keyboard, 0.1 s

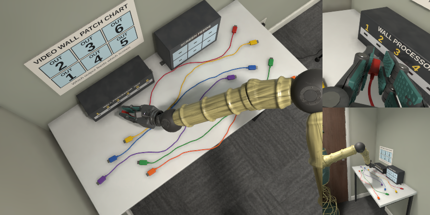R -229 1101 351, -83 48 30, 33 0 94, 19. Base. Camera 1185, -7 94 32, 100 8 0

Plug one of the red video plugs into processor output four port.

> d4 r2 w3 e4 x19
